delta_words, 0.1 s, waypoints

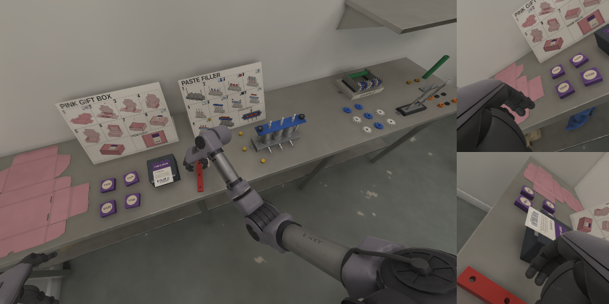R -136 705 360, 0 100 0, -100 0 -10, 37, tips 15 21 124, 23 73 125, 5 73 125, -11 40 66, -27 37 60. L -456 559 -34, 0 100 0, 56 0 -83, 96, tips 15 12 123, 26 -105 124, 5 -106 125, -16 -106 122, -40 -102 103. Base. Head -34 58. Camera 776, 0 85 53, 100 0 0

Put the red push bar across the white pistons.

R left 4 down 18 near 2 ccw 1 tipleft 1t500499500i500500500m500501500r500500500l500500500 L right 0 tipaway 0 B500500500 E501500
